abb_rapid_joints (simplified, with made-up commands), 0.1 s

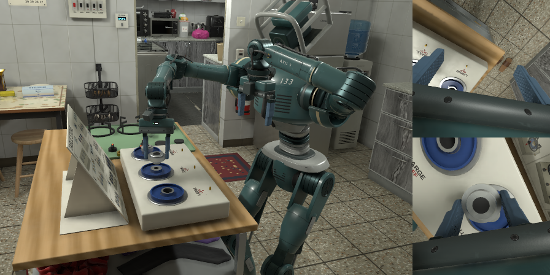R joints 101 23 -105 74 -75 68 -5, 578 -70 152, 14 22 -97, 80 -59 -2, 57. L joints 113 38 -81 118 118 -102 84, 332 118 296, 0 0 -100, 0 100 0, 110. Torso joints 415. Base. Camera 1144 882 632, -59 -73 -35, -79 62 4
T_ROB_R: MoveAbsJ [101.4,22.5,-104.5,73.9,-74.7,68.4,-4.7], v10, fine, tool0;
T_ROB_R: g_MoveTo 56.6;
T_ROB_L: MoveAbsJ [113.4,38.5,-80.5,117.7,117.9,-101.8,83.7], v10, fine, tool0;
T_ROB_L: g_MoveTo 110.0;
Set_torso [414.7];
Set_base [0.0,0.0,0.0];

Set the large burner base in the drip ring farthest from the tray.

T_ROB_R: MoveAbsJ [100.1,11.1,-104.3,63.6,-75.6,68.1,2.9], v500, fine, tool0;
T_ROB_R: g_MoveTo 48.2;
Set_base [-0.1,0.0,0.0];
